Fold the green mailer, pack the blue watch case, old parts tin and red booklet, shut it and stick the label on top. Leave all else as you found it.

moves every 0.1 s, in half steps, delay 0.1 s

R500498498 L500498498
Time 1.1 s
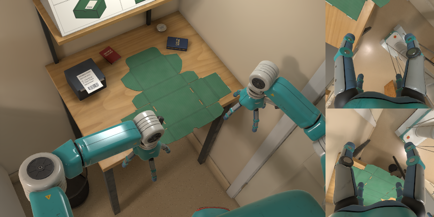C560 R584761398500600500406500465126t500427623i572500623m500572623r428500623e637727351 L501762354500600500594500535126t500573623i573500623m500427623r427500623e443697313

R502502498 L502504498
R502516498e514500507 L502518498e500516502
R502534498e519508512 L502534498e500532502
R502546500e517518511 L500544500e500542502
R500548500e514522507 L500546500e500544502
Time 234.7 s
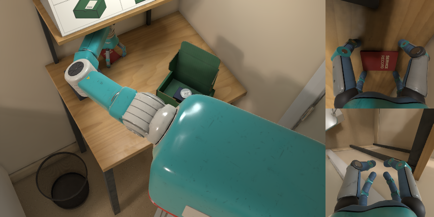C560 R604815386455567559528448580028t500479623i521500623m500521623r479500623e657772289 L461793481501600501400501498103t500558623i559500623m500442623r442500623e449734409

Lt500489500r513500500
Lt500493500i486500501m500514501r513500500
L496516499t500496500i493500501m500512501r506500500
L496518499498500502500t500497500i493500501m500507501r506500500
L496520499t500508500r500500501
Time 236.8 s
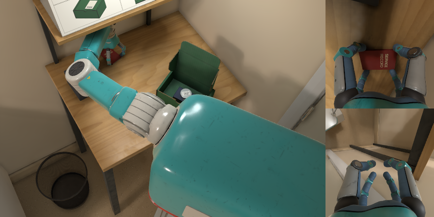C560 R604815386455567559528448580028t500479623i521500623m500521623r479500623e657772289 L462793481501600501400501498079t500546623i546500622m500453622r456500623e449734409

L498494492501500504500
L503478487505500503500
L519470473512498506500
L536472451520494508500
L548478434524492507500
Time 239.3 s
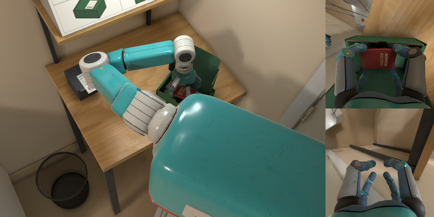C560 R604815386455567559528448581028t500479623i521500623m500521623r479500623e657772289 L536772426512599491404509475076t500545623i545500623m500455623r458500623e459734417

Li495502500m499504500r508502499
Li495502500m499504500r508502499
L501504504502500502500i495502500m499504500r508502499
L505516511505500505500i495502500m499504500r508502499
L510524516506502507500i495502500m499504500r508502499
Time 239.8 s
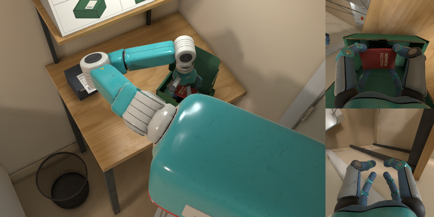C560 R604815386455567559528448580028t500479623i521500623m500521623r479500623e657772289 L536774427510599493404508475076t500545623i545500623m500455623r458500623e460735417

L510526518506502509500i495502500m499504500r508503499
L507524513506502509500i495502500m499504500r508503499
L503520505505500505500i495502500m499504500r508503499
L502516502503500505500i495502500m499504500r508503499
L502516500503500505500i495502500m499504500r508503499
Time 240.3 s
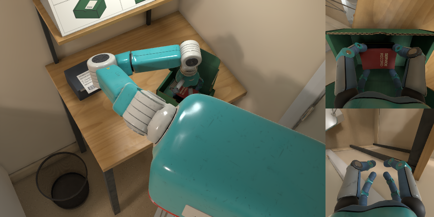C560 R604815386455567559528448580028t500479623i521500623m500521623r479500623e657772289 L538781430504600498403503476076t500545623i545500623m500455623r458500623e464737418

L500512500503500503500i495502499m499504499r508503499
Li495502499m499504499r508503499
Lt500496500i495502499m499504499r508503499
Li495502500m499504500r508503499
Li496502500m498504500r508503499
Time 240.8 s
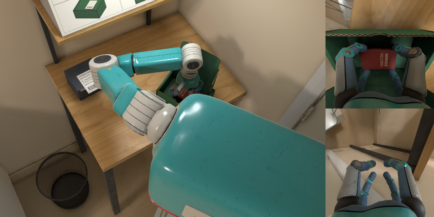C560 R604815386455567559528448581028t500479623i521500623m500521623r479500623e657772289 L538783430502600499403502476077t500545623i545500623m500455623r457500623e465738418

L500498500t500498500i498501500m499502500r504501500
Lt500500499i499500500m500501500r500500501
Lt500501500i501500500m500499500r499500500
Lt500503500i503500500m500497500r498500500
Lt500504500i504500500m500496500r497500499
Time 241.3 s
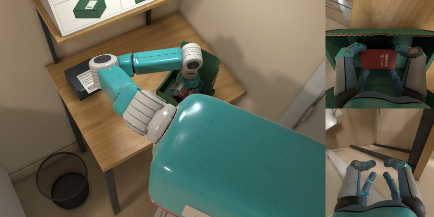C560 R604815386455567559528448581028t500479623i521500623m500521623r479500623e657772289 L538783430502600499403502476081t500548623i547500623m500454623r455500624e465738418

Lt500506500i506500500m500494500r492500500
Lt500504500
Lt500502500i503500500r495500500
hold
hold
hold
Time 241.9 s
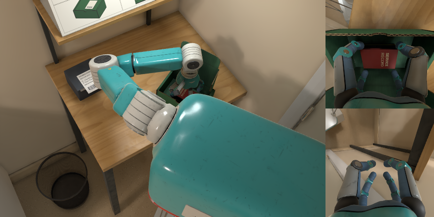C560 R604815386455567559528448581028t500479623i521500623m500521623r479500623e657772289 L538783430502600499403502476091t500552623i552500623m500448623r447500623e465738418

hold
L496472493497498497500t500490500i491500500m500509500r508500500
L493448485494498491500t500486500i488500500m500513500r512500500
L489436478491498488500i488500500m500513500r512500500
L486434473487500487500t500490500i488500500m500512500r512500500
L486428466481502490500t500489500i488500500m500512500r512500500e474462504
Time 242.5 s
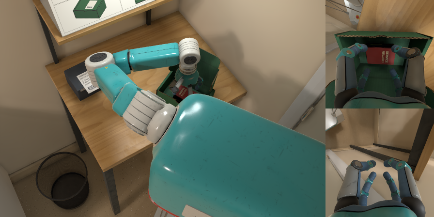C560 R604815386455567559528448581028t500479623i521500623m500521623r479500623e657772289 L536772427509599494403507475066t500539623i541500623m500460623r458500623e460733418

L488432464476504493500t500490500i489500500m500511500r512500500e482450512
L494454475483502498500t500495499i492500498m500508498r509500498
Lt500498500i498500500m500502500r503500500
L500496498498500500500t500496499i493500498m500506498r507500498
Lt500488496i483500494m500517495r517500494
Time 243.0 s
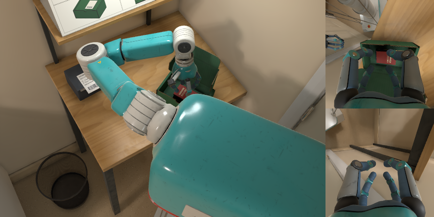C560 R604815386455567559528448581028t500479623i521500623m500521623r479500623e657772289 L534761420513597481403508475045t500529623i529500622m500471622r471500623e457727420

Lt500498500i497500500m500503500r504500499 B500500501
Lt500493498i490500497m500510497r511500497 B496500509
Lt500506503i509500504m500491504r491500504 B489500525
Lm500492503 B483500543
R497496495 L494496493i509500503 B478500557
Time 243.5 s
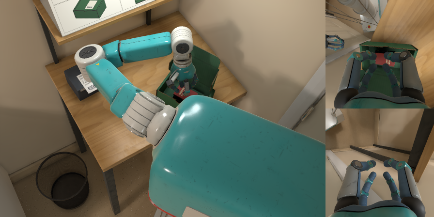C560 R601815385453567557524448582028t500479623i521500623m500521623r479500623e658772290 L530761417513597481404507471032t500524622i522500621m500478622r479500621e451727409

B474501567
R498498502 L498498500r498500500 B473502574
B475503574
B479504571
B484505561
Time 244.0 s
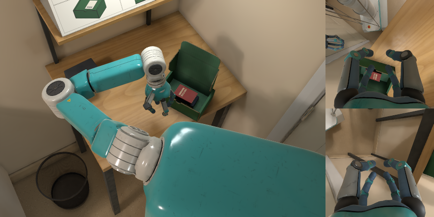C560 R585815379443567548509448585028t500479623i521500623m500521623r479500623e659772297 L509761396517597484411508454042t500528623i528500623m500472623r472500623e433727375

B491505543
hold
L503500503
R502498500
hold
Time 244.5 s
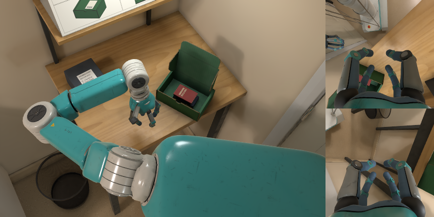C560 R578815379439567542501448585028t500479623i521500623m500521623r479500623e659772302 L501761389518597485416508446042t500528623i528500623m500472623r472500623e428727364

hold
hold
L500498502
hold
hold
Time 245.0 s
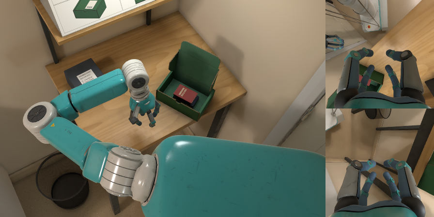C560 R578815378439567542501448585028t500479623i521500623m500521623r479500623e660772302 L501761389518597485416508446042t500528623i528500623m500472623r472500623e428727364

L527472527507506503500e526482541 B500500500
L552446556512514506500e549458579
L565436571512518508500e562438591
L565438567512516506500e563432580
L562436564513516505500e563436568
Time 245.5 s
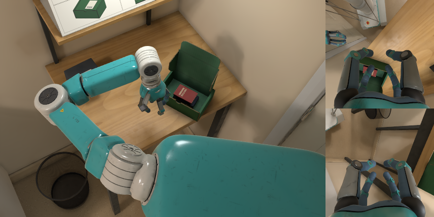C560 R578815379439567542501448585028t500479623i521500623m500521623r479500623e659772303 L513749402512599492410508457042t500528623i528500623m500472623r472500623e440715381

L562436566515516505500e569434560
L565438567514518507500e569432552
L562438566514516507500
L563440568513516505500e578448538
L561448570510514506500e579444531
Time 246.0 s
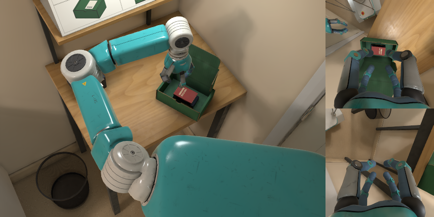C560 R578815378439567542501448585028t500479623i521500623m500521623r479500623e659772302 L528734419506600502405507470042t500528623i528500623m500472623r472500623e460699395

L558462575505510505500e579454523
L552478574499506506500
L548490575495502505500
L546498574493500506500
L532516550495500505500
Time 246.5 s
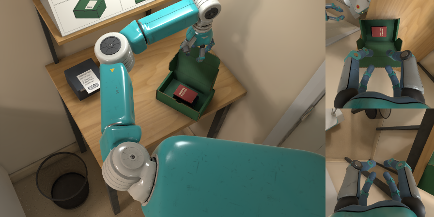C560 R578815378439567542501448585028t500479623i521500623m500521623r479500623e659772302 L543727439501600502403502477042t500528623i528500623m500472623r472500623e485690400

L516532525497500503500
L502542508
L498540500
L500524498500500500500
hold
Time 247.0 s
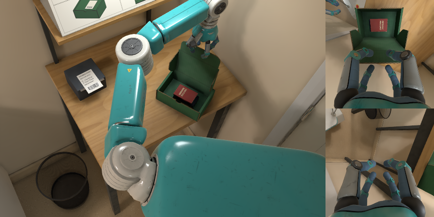C560 R578815378439567542501448585028t500479623i521500623m500521623r479500623e660772302 L546737445499600499403499477042t500528623i528500623m500472623r472500623e490695400

L500498498
hold
Lt500495500i496500500m500505500r504500500
Lt500494500i495500500r505500500
Lt500494500i495500500m500506500r505500500
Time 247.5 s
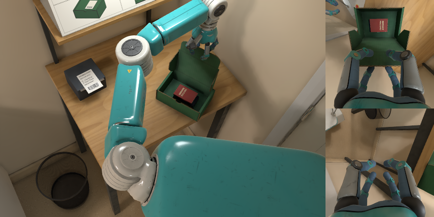C560 R578815378439567542501448585028t500479623i521500623m500521623r479500623e660772302 L546737445499600499403499477038t500525623i526500623m500474623r473500623e490695400

Lt500494500i495500500m500506500r505500500
Lt500494500i495500500m500506500r505500500
Lt500494500i495500500m500506500r505500500
Lt500494500i495500500m500506500r505500500
Lt500494500i495500500m500506500r505500500
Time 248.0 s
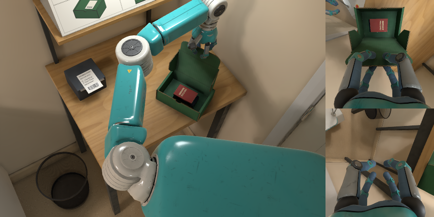C560 R578815378439567542501448585028t500479623i521500623m500521623r479500623e660772302 L546737445499600499403499477020t500516623i519500623m500482624r481500623e490695400

Lt500494500i494500500m500506500r506500500
Lt500494500i494500500m500506500r506500500
Lt500494500i494500500m500506500r506500500
Li494500499m500507499r506500499
Lt500500499i494500500m500502499r506500500
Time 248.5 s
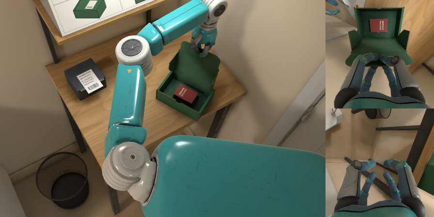C560 R578815378439567542501448585028t500479623i521500623m500521623r479500623e660772302 L546737445499600499403499477006t500508625i511500624m500489625r489500624e490695400

Li494500499r501500499
Lt500496498i498500499m500505498r503500499
Lt500487494i487500492m500517491r514500492
Lt500479488i477500483m500528482r525500483
Lt500476483i471500475m500533473r531500475
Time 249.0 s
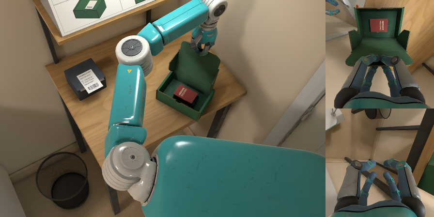C560 R578815378439567542501448585028t500479623i521500623m500521623r479500623e660772302 L546737445499600499403499477002t500507624i507500623m500492624r491500623e490695400

Li472500476m500532474r529500476
Li472500477m500531475r528500477
hold
Lt500478484
hold
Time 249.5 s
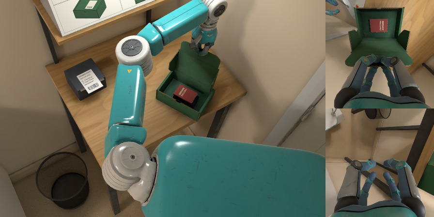C560 R578815378439567542501448585028t500479623i521500623m500521623r479500623e660772302 L546737445499600499403499477001t500506623i507500622m500492623r492500622e490695400

hold
hold
hold
L502494498
hold
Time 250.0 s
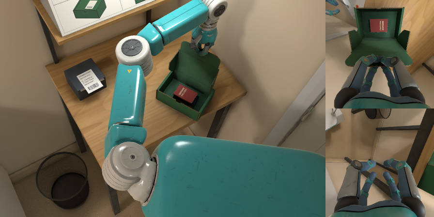C560 R578815378439567542501448585028t500479623i521500623m500521623r479500623e660772302 L546737445499600499403499477001t500506623i507500622m500492623r492500622e490695400

hold
hold
L505500513502500500500
L512506526505500497500
L510506518516500490500
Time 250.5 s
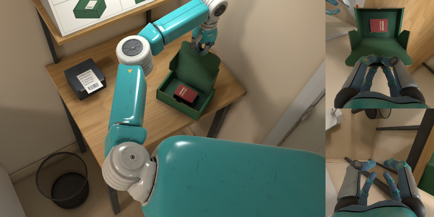C560 R578815378439567542501448585028t500479623i521500623m500521623r479500623e660772302 L547737447500600500403500477001t500506623i507500622m500492623r492500622e493695400

L501506504527500484500
L495508495532500480500
L494510493532498480500
L497512495532498480500e428520490
L497514495532500480500
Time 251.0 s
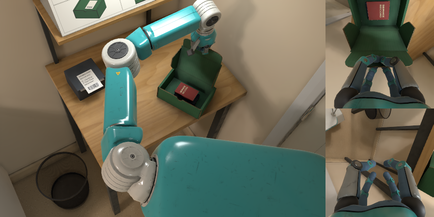C560 R578815378439567542501448585028t500479623i521500623m500521623r479500623e660772302 L548738448515596524404520479001t500506623i507500622m500492624r492500623e476699399

L496516493532500480500
L496518493532500480500
L497518495532500478500
L496520493532500478500
L496522493532500480500
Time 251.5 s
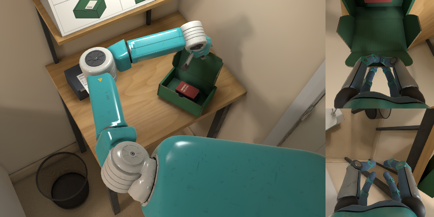C560 R578815378439567542501448585028t500479623i521500623m500521623r479500623e659771302 L548740448532580551410542489001t500506623i507500622m500492624r492500623e461707394

L496524493532500480500
L496528493532500480500
L496528493532500480500
L497532495530500481500
L499534496530500481500
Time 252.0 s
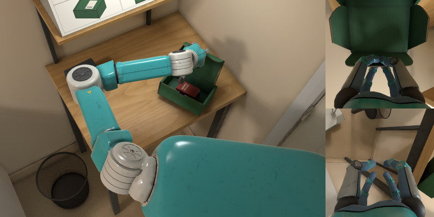C560 R578815378439567542501448585028t500479623i521500623m500521623r479500623e659771302 L547745447544553572420559505001t500506623i507500622m500492623r492500622e453722387

L499538496530500481500
L500540498530500481500
L500544498529500481500
L500546500529500481500e511590442
L500548498529500481500e520592436
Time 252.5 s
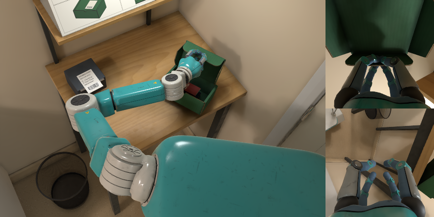C560 R578815378439567542501448585028t500479623i521500623m500521623r479500623e659772302 L548751448552520583432569526001t500507623i507500622m500492624r492500623e453744374

L499548496525500484500
L497540497515500493500
L497530495
hold
hold
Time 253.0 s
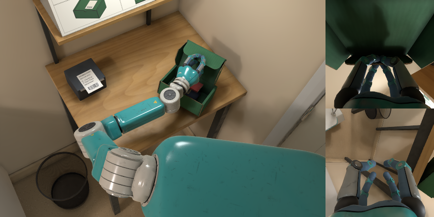C560 R578815378439567542501448585028t500479623i521500623m500521623r479500623e659772302 L549754449553498585440570539002t500507624i508500623m500492624r492500623e458757365

hold
hold
hold
hold
hold
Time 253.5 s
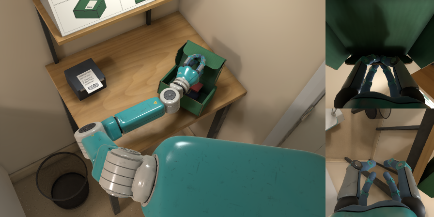C560 R578815378439567542501448585028t500479623i521500623m500521623r479500623e659772302 L549754449553498585441570539002t500507624i508500623m500492624r492500623e458757365

hold
hold
hold
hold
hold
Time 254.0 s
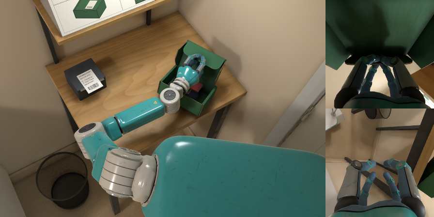C560 R578815378439567542501448585028t500479623i521500623m500521623r479500623e659772302 L549754449553498585441570539002t500507624i508500623m500492624r492500623e458757365

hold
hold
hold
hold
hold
